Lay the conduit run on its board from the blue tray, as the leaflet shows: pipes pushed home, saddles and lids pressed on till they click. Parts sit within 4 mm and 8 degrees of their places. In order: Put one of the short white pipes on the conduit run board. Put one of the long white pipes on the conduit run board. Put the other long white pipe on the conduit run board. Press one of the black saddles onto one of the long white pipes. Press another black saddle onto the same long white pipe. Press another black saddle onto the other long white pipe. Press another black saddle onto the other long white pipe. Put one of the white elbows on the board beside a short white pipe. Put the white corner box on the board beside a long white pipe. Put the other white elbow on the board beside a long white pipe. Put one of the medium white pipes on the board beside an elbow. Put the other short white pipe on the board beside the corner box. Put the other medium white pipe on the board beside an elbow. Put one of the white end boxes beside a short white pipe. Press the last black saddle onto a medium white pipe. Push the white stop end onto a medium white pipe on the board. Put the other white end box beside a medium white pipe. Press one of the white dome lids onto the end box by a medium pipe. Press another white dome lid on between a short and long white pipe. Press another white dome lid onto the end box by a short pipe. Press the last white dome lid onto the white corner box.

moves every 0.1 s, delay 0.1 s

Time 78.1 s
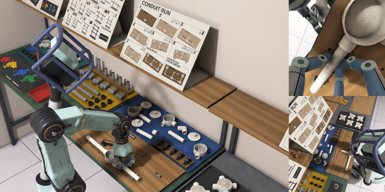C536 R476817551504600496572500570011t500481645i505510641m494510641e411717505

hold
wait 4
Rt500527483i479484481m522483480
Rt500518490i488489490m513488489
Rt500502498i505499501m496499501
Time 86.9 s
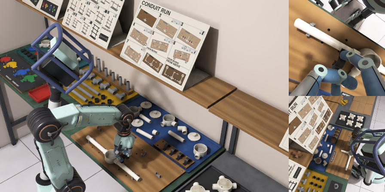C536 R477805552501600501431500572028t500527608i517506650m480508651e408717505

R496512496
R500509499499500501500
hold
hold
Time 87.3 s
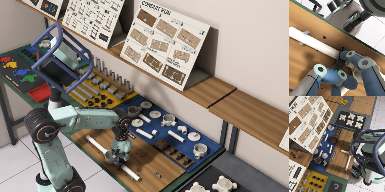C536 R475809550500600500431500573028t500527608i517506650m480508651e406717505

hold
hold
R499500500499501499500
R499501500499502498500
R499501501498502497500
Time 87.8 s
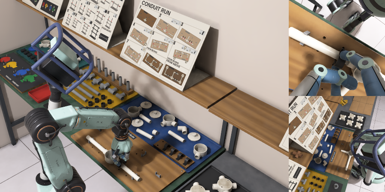C536 R475809550501600500432501573028t500527608i517506650m480508651e406717504

R500501501498502498500
R500503500499501499500
R499505500499501499500
R499505500
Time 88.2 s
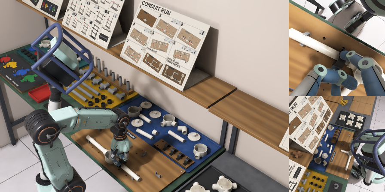C536 R475810550504600497434504575028t500527608i517506650m480508651e407717503

R500505500
R500505500
R500504500
R500503500
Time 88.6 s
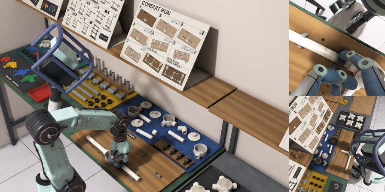C536 R475813551504600497434505575028t500527608i517506650m480508651e408717503

R500503500
R500503500
hold
R500500500
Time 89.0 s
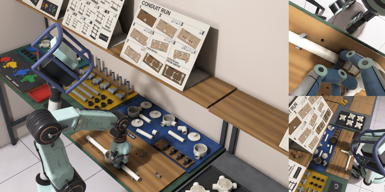C536 R475814551504600497434505575028t500527608i517506650m480508651e408717503

hold
hold
R500502500
R500504500
R500506500
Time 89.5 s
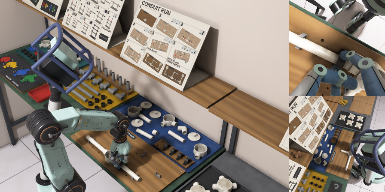C536 R475814551504600497434505575028t500527608i517506650m480508651e409717503

R500507499
R500508499
R500510500
R500511499
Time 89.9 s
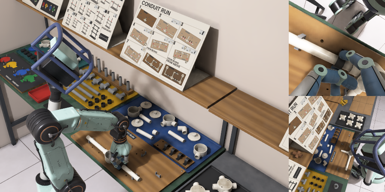C536 R475815551505600497434505575028t500527608i517505650m480506651e409717504

R500512499
R500500499
hold
Rm514498496
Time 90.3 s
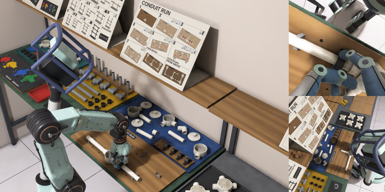C536 R475815551505600498434505575028t500527608i518504650m480506651e409717503

Ri485498495
R500502500500500500500
hold
R500502499i510507500m492505500
R500502499499500500500i508506499m490507500
Ri508506499m491506499
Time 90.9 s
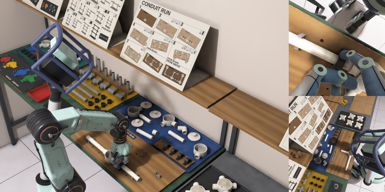C536 R475815551505600498434505575028t500527608i518505650m480507651e409717503

Ri507504500m490507500
Ri503501501m491505501
Ri500499501m495503503
Ri499501500m503500500
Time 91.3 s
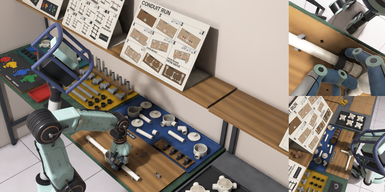C536 R475815550505600497434506575044t500527608i528512649m469514650e409717503

Ri498502498m506499497
Ri499503498m504500497
Ri500503498m503500497
Rm501501498
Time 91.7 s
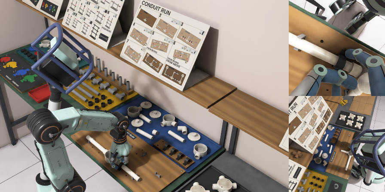C536 R475815550505600497434506575041t500527608i526513648m473514649e409717504

hold
hold
R501492500
R502484501
R509484505501500500500
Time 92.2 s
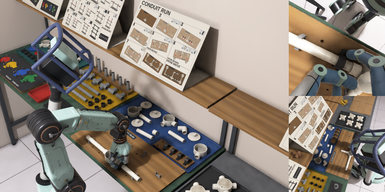C536 R475815550505600497434506575042t500527608i526515647m474515647e409717503

R518488510
R529493516501499499500
R537496520502499499500
R541499522503499499500
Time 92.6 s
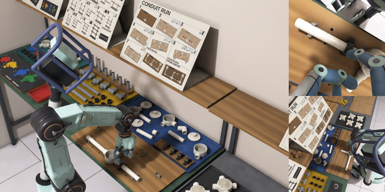C536 R481809554505600498434505575042t500527608i526515647m474515647e413716507

R544500524
R545500525502499499500
R545500525503499498500
R545500524503499498500
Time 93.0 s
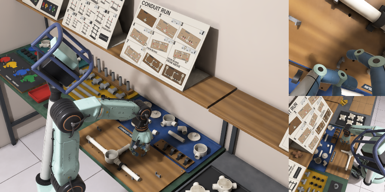C536 R501808565505600501433503574042t500527608i526515647m474515647e429717519

R545499524503499498500
R543500524503499498500
R538500521
R530499516502500499500
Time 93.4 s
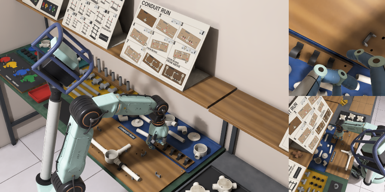C536 R520808576507600505432501573042t500527608i526515647m474515647e445721529

R520500511502500499500
R510500505
hold
R500500500
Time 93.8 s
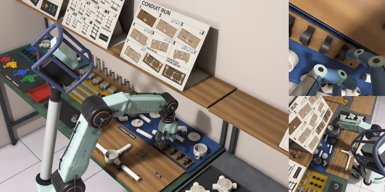C536 R530808581507600507432500573042t500527608i526515647m474515647e452724533

hold
R500501500
R500506501496499503500
R500512501493498506500
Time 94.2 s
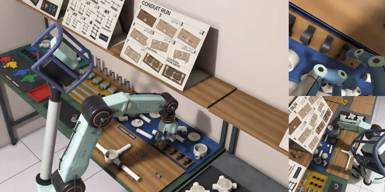C536 R530808581508599507432500573042t500527608i526515647m474515647e452724533

R501517501495498505500
R500517500
R499510500500500501500
hold
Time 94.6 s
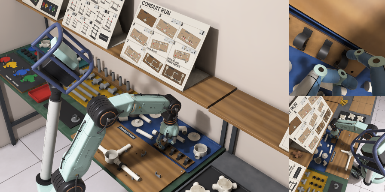C536 R530815581501600500430501571042t500527608i526515647m474515647e458727537

hold
R500500500
Ri492496500m508495500
Ri491495501m509495501
Ri490495501m510495501
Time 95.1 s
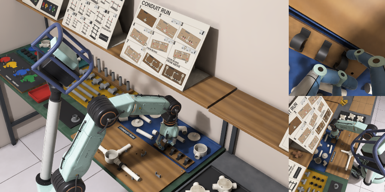C536 R530816581501600500430500571040t500527608i525514647m475514647e458728537

Ri489494499m511494500
Ri488493498m511494499
Ri486493496m514494497
Ri486494496m515495496
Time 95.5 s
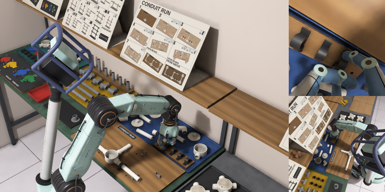C536 R530815581501600500430500571031t500527608i519509649m480510650e458727537

hold
Ri486496495
hold
hold
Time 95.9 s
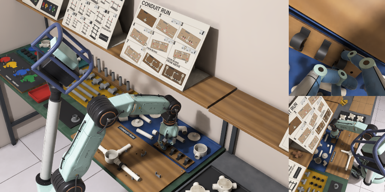C536 R530815582501600501430500571029t500527608i518508650m480509651e458727537

R501497499
R501492499
R500489499501500498500
R499488499503500497500
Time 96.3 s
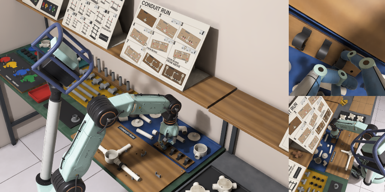C536 R530813581501600500430500571029t500527608i518507650m480508651e457727537

R498488498504500495500
R496490496504500495500
R487492489
R479494482499500501500
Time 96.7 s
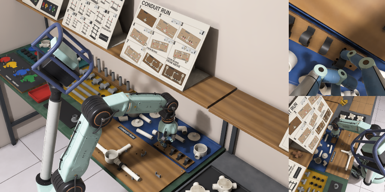C536 R529808580507600506430501571029t500527608i518507650m481508651e452724533

R470495474497501503500
R463497467496501504500
R459497465497500504500
R459497465498500503500
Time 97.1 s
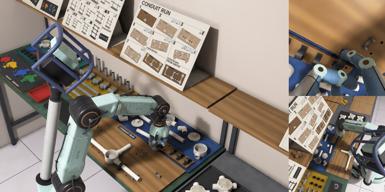C536 R517806569505600503431501572029t500527608i518506650m481508651e440719526

R458498463
R459498464
R459498465499501502500
R462499467
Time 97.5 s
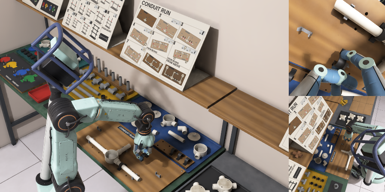C536 R499805553503600502431501572029t500527608i518506650m481508651e421716517

R470502474
R479505482498500501500
R488509489
R496512495
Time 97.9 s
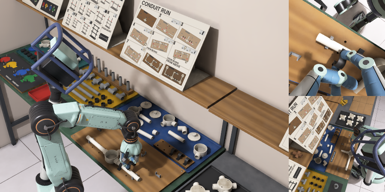C536 R485806542502600501431501573029t500527608i518506650m481508651e406716514

R499509499
hold
hold
hold
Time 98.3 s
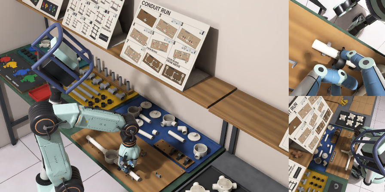C536 R484810541501600500431501573029t500527608i518506650m481508651e406716514

hold
R500502500
R500504500500501499500
R500505500
R500505500
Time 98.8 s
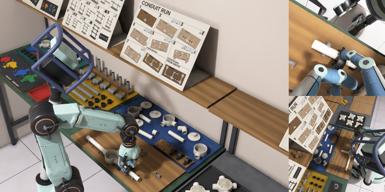C536 R484810541501600500431501573029t500527608i518506650m481508651e406716514

R500505500
R500504500
R500504500
R500504500
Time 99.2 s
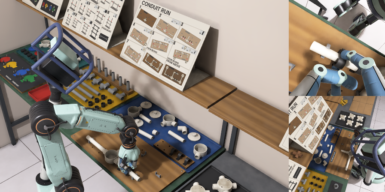C536 R484812541502600500432502573029t500527608i518506650m481508651e407716514

R500503500
R500503500
hold
R499501500
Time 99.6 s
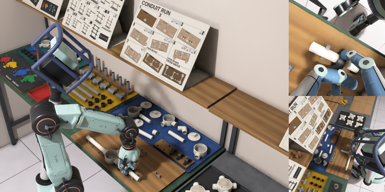C536 R484814541502600500432502573029t500527608i518506650m481508651e407716514

hold
R500500500
hold
R500502500
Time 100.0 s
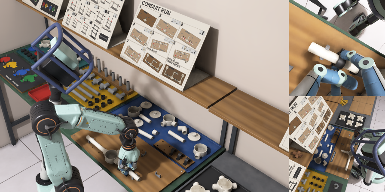C536 R484814541502600500432502573029t500527608i518506650m481507651e407716514

R500504500
R500505500
R500506500
R500508499
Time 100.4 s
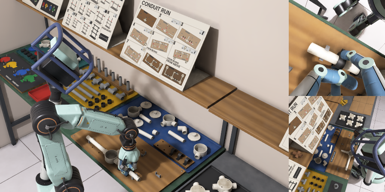C536 R484815541502600500432501573028t500527608i518506650m481507651e408716514

R500510499
R500511499
R501500500500500500500
R500500499
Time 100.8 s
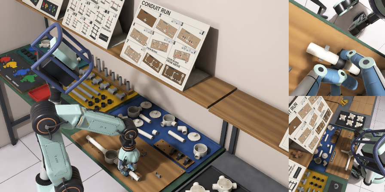C536 R484816541502600501432501573028t500527608i518505649m481507650e408716514

hold
Ri485498495
hold
hold
Ri499501499m501501499
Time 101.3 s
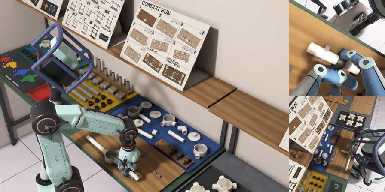C536 R484815541502600501432501573028t500527608i518506650m481507651e407716514

Ri511507501m490506501
Ri510506500m489507500
Ri511506500m488507501
Ri512506500m488507501
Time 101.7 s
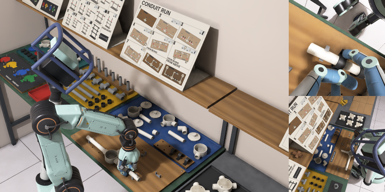C536 R484815541502600501432501573036t500527608i524509650m476510651e407716514

Ri508504500m494504501
Ri499502499m503500498
Ri494500498m507499497
Ri493500498m506500497
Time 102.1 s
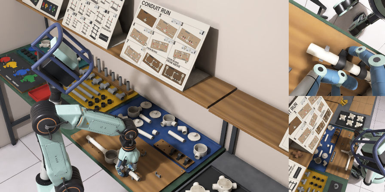C536 R484816541502600501432501573050t500527608i533515650m467516651e408716514

Ri496500498m504500497
hold
hold
R501492500
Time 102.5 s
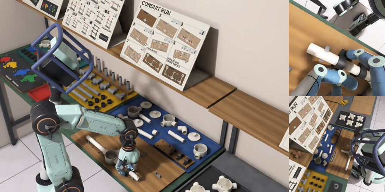C536 R484816541502600501432501573042t500527608i526514647m474515647e407716514

R502484501
R509484505
R517488510
R528492517501499500500
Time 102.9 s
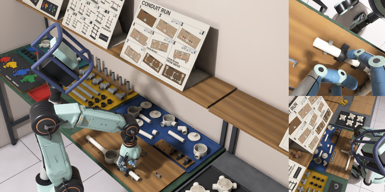C536 R487810542502600501432501573042t500527608i526514647m474515647e407716514

R536496522502499499500
R541499524
R543500525501500498500
R544500526502500498500
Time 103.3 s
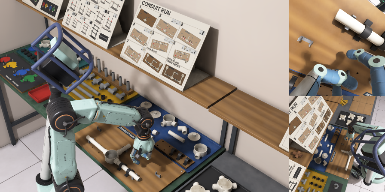C536 R503808552503600502431501573042t500527608i526514647m474515647e422716519

R544499527502500498500
R544499526502500498500
R544499525502500497500
R542500525502500497500
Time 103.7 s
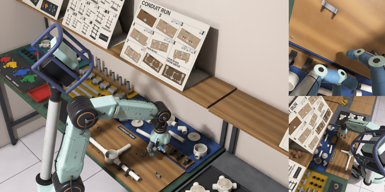C536 R522808564505600504431500573042t500527608i526514647m474515647e440719526

R538500522502500498500
R529500517
R519500511
R509500506501500498500
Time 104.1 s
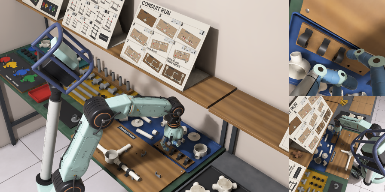C536 R536808572506600506431500573042t500527608i526514647m474515647e454725532

R503500502
hold
hold
R500507499497500504500
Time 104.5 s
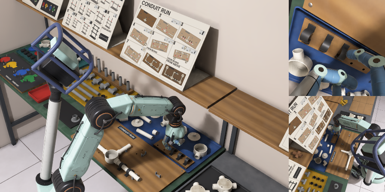C536 R538808573508599507431501573042t500527608i526514647m474515647e456726533

R500513498494500507500
R501517499495500506500
R500517500
R500511500
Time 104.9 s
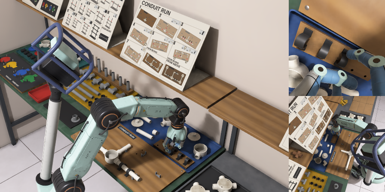C536 R538814573500600500431500573042t500527608i526514647m474515647e461729536

hold
hold
hold
Ri491495502m509495502
hold
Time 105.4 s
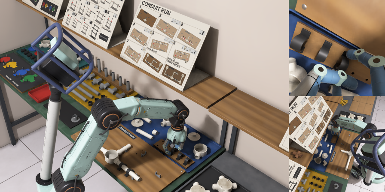C536 R538816573500600500431500573042t500527608i526514647m475515647e462729536

Ri490495500m510494500
Ri489494498m513493497
Ri485493496m515492496
hold
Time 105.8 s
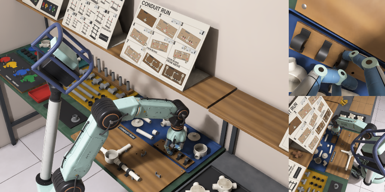C536 R538815573500600500431500573031t500527608i519509649m481510649e461729536

R500501499i486496495m514495495
Ri486497495
hold
hold
R500497499
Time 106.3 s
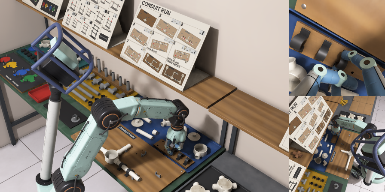C536 R538815573500600501431500572029t500527608i519508650m481509650e461729536

R500491499
R500488499501500498500
R500488499502500497500
R497489500504500496500
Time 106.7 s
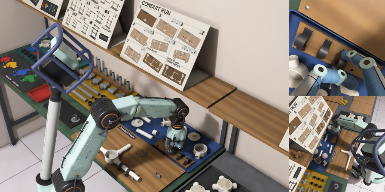C536 R538812573501600501431500573029t500527608i518507650m481508650e460728535

R493490500505500495500
R483492501
R472495502499500501500
R459497503497500503500
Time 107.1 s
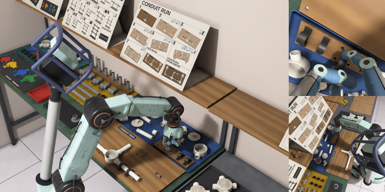C536 R534808573507600507431500572029t500527608i519507650m481507650e453724532

R450496503496500504500
R446496503497500503500
R446497503499500502500
R444497503499500502500
